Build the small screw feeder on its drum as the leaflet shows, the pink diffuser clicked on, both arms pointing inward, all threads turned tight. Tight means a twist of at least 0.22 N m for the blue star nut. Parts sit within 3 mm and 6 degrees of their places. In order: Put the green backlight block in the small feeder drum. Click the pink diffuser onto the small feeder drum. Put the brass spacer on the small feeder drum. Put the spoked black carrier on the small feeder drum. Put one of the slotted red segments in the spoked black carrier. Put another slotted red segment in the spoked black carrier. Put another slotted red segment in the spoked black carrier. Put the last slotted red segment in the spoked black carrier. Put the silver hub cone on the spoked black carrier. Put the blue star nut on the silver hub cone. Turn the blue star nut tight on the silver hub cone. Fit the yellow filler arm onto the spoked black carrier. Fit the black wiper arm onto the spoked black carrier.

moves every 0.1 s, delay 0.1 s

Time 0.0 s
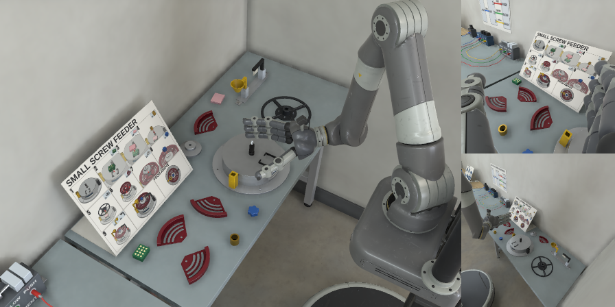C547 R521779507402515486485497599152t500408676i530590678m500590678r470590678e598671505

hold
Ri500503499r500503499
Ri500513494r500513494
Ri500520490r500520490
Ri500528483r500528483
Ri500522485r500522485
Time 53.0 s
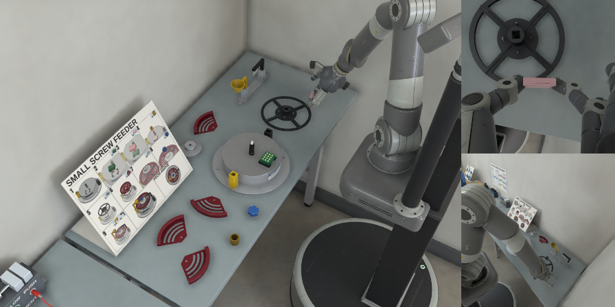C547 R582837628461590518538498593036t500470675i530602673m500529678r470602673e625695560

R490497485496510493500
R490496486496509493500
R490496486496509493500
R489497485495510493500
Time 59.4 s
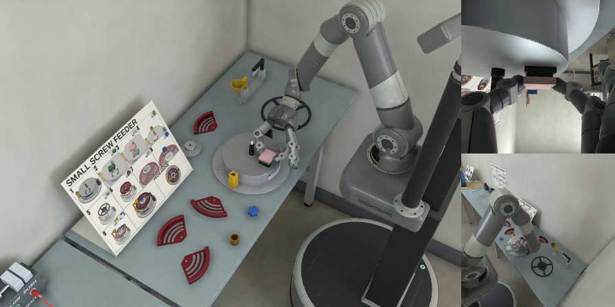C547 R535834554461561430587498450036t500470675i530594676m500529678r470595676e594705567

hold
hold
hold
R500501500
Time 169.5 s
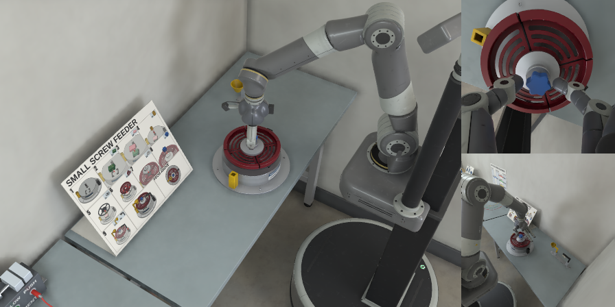C547 R520819559500600503502497600044t500465676i530624657m500533678r470624657e601696538

R500500500500453500500
R500500500500454500500
R500500500500454500500
R501500500500454500500
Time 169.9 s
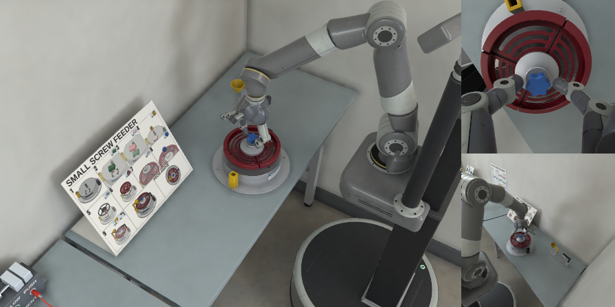C547 R520818559497600503433496575044t500465676i530624657m500533678r470624657e603695540

R501500500500453500500
R500500500500453500500
R500500500500454500500
R500500500500454500500
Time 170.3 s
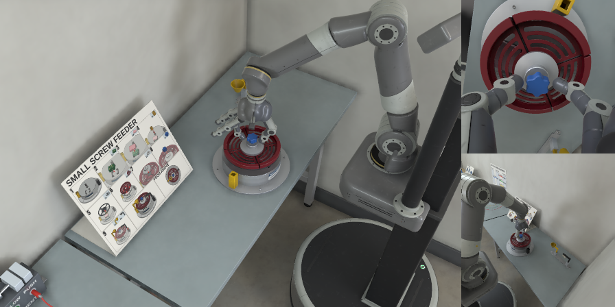C547 R520818559496600501402496520044t500465676i530624657m500533678r470624657e604695542

R500500501500453500500
R500500501500454499500
R500500500500454499500
R500500500500454500500
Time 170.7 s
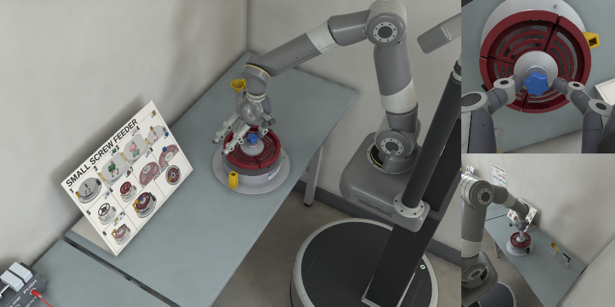C547 R520818559497600498419497442044t500465676i530624657m500533678r470624657e603696544

R500500500500454501500
R500500500500453500500t500502500m500498500
R500500500500453500500t500506500m500495500
R500500500500452500500m500495500
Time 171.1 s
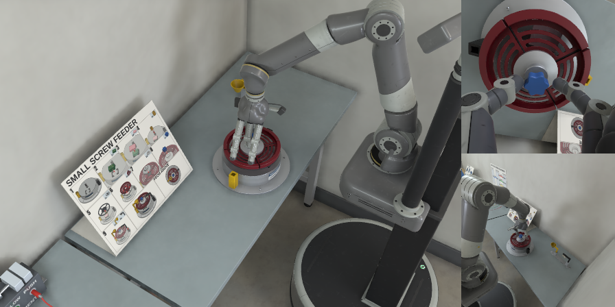C547 R520818559499600497479496402044t500466676i530624657m500532678r470624657e603696546

R501500500500465500500t500506500m500495500
R500500500500485500500t500501500m500495500
Rm500495500
Rt500499499m500495500
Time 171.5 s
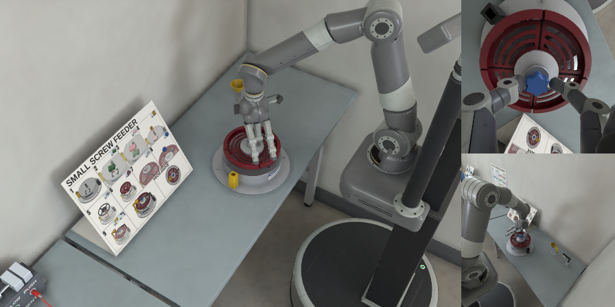C547 R520819559501600496530496405033t500470676i530624657m500526678r470624657e602697548

Rm500495500
R500500500500514500500t500506498m500495498r500499501
R500500500500534500500t500511497i500497503m500489496r500494505
R500500500500545500500t500515496i500492506m500483493r500493506
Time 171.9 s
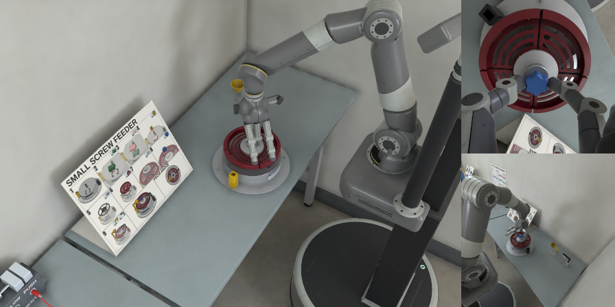C547 R520819559501600496521496402031t500469676i530624657m500523678r470624657e602697548

R500500500500547500500i500492506m500482493r500492506
R500500500500547500500t500514496i500492506r500492506
R500499500500547500500i500492506r500492506
R500499500500547500500i500492505r500492505
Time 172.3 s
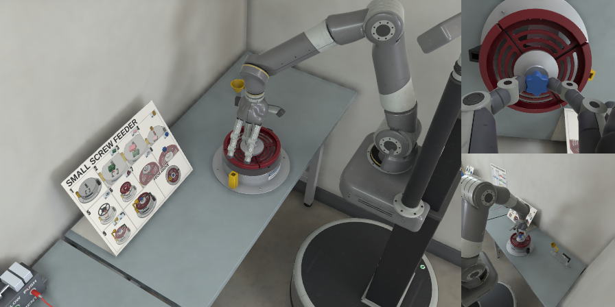C547 R520819559498600497451496413028t500471676i530616664m500523678r470616664e603696545

R500500500500547500500i500492505r500492505
R501500500500547500500t500513496i500492505r500492505
R501499499500546500500i500492505r500492505
R500499499500546500500i500492505m500481493r500492505
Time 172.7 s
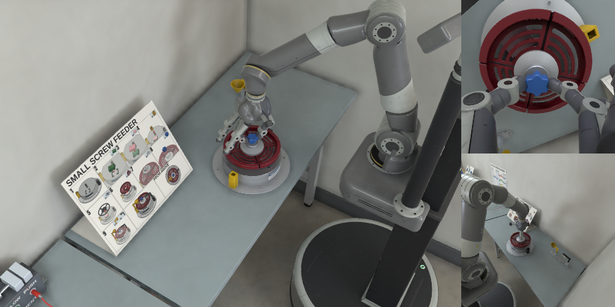C547 R520819559497600499405497468028t500472676i530606670m500523678r470606670e603696543

R501500499500546500500i500493504r500492504
R501500499500547500500
R501500499500547500500
R500500499500546500500
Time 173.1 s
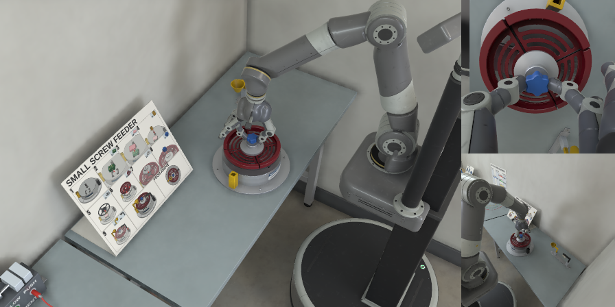C547 R520819559497600501405496531028t500472676i530599675m500523678r470598675e603695541

R500500499500546500500i500499500r500498501
R500500499500547500500
R500500499500547500500
R500500499500547500500i500498501
